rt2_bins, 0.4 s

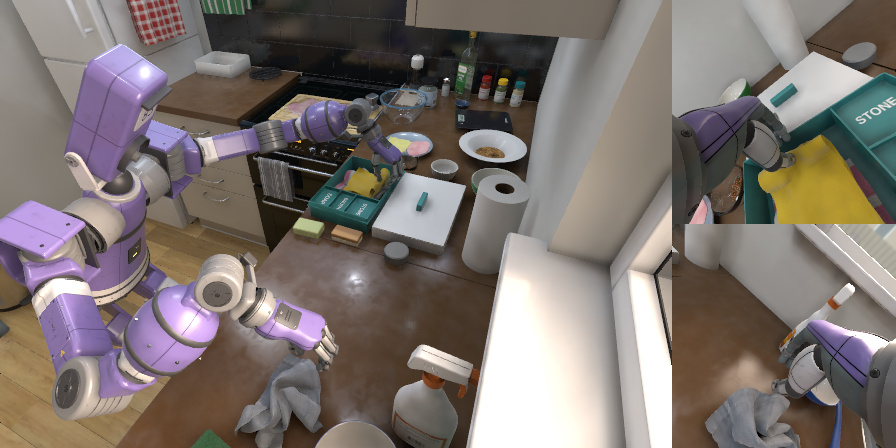R 641 -209 133, 9 1 -100, 99 9 9, 29, tips 15 25 125, 21 69 125, 4 69 125, -13 69 122. L 649 440 70, -2 0 -100, -98 21 2, 20, tips 15 -29 124, 21 -64 125, 4 -63 125, -12 -65 122. Base. Camera 815 -534 754, -25 71 -66, 96 29 -5

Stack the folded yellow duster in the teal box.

0 128 128 128 128 128 128 179 128 128 128 128 128 128 128 128 128 128 128 128 136 124 147 125 113 128 201 128 128 128 128 128 128 128 128 128 128 128 128 128 128 128
